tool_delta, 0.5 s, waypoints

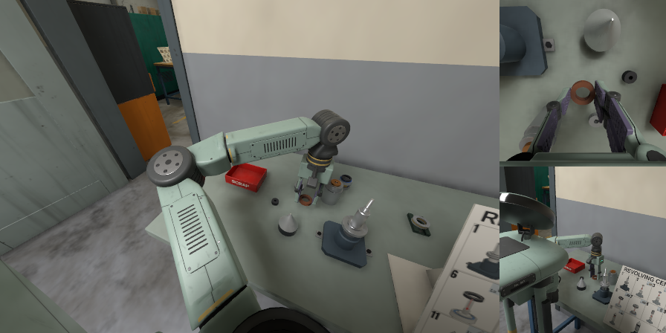R 187 420 367, 0 100 0, -91 0 42, 40. Base. Camera 481, 0 62 78, 100 0 0

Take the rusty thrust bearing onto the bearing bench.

R500501540500500500489
